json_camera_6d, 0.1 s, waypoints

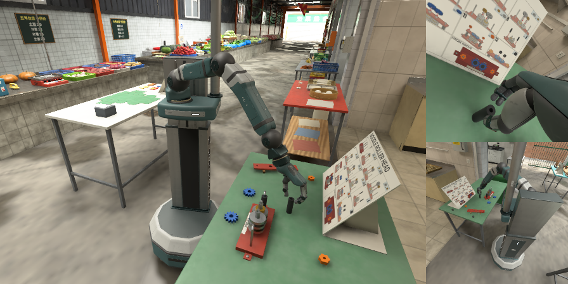R 303 209 891, -1 90 44, 67 33 -66, 31, tips 15 24 124, 24 70 125, 7 70 126. Base. Camera 652, 1 -90 -44
{"arm": {"position": [0.303, 0.209, 0.891], "rotation": [0.741, -0.288, 0.606, 0.671, 0.334, -0.662], "gripper": 0.031, "thumb": [0.015, 0.024, 0.124], "index": [0.024, 0.070, 0.125], "middle": [0.007, 0.070, 0.126]}, "base": [0.000, 0.000, 0.000]}

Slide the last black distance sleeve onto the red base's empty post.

{"arm": {"position": [0.303, 0.223, 0.898], "rotation": [0.742, -0.287, 0.606, 0.670, 0.332, -0.664], "gripper": 0.020, "thumb": [0.016, 0.029, 0.124], "index": [0.024, 0.061, 0.125], "middle": [0.006, 0.064, 0.126]}, "base": [0.000, 0.000, 0.000]}
